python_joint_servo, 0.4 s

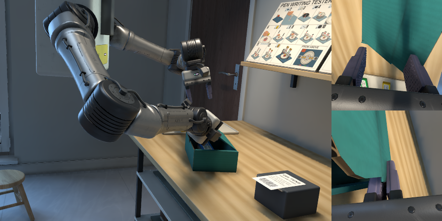R joints 43 54 -72 114 50 -16 -56, 489 -130 127, 50 76 -42, 58 6 81, 5. L joints 68 22 -75 117 60 -101 1, 446 20 219, 25 -5 -97, -97 -6 -24, 62. Torso joints 362. Base. Camera 336 -1218 422, -1 98 -21, 100 2 6
right.servo_j([0.745, 0.941, -1.263, 1.993, 0.875, -0.283, -0.979])
right.gripper.move(0.005)
left.servo_j([1.192, 0.383, -1.315, 2.045, 1.046, -1.766, 0.014])
left.gripper.move(0.062)
torso.move(0.362)
base.move(0.000, 0.000, 0.000)

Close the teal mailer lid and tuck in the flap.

right.servo_j([0.740, 0.940, -1.259, 1.993, 0.874, -0.280, -0.973])
right.gripper.move(0.000)
left.servo_j([1.297, 0.149, -1.461, 1.806, 1.147, -1.720, 0.123])
torso.move(0.361)
